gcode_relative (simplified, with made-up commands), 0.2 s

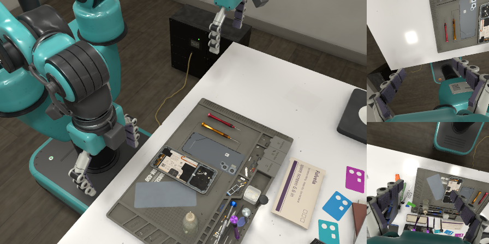R 467 -246 165, 0 0 -100, 0 100 0, 116. L 484 199 202, 0 0 -100, 0 -100 0, 116. Camera 761 -431 704, -34 52 -78, 84 54 -1

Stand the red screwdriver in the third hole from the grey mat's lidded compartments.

T1 G91 G1 X-0.1 Y0.3 Z-13.2
T2 G91 G1 X-0.3 Y0.2 Z-0.5
